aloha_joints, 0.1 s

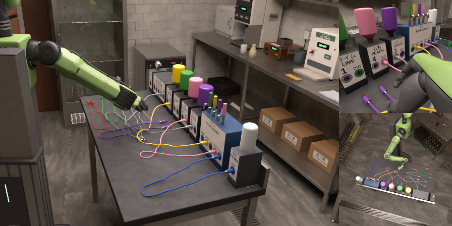R joints -25 60 121 -110 160, 314 -539 123, 43 -48 -76, -62 -77 13, 16, tips 15 25 124, 15 69 125, 6 43 74, -10 40 66. Torso joints 777. Base. Camera -1277 -560 845, 90 -7 -42, -6 -100 4
[-0.434, 1.044, 2.113, -1.913, 2.801, 0.17, 0.015, 0.025, 0.124, 0.015, 0.069, 0.125, 0.006, 0.043, 0.074, -0.010, 0.040, 0.066, 0.777, 0.000, 0.000, 0.000]

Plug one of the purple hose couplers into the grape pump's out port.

[-0.418, 1.040, 2.074, -1.905, 2.819, 0.17, 0.014, 0.024, 0.124, 0.015, 0.069, 0.125, 0.006, 0.043, 0.074, -0.010, 0.040, 0.065, 0.778, 0.000, 0.000, 0.000]
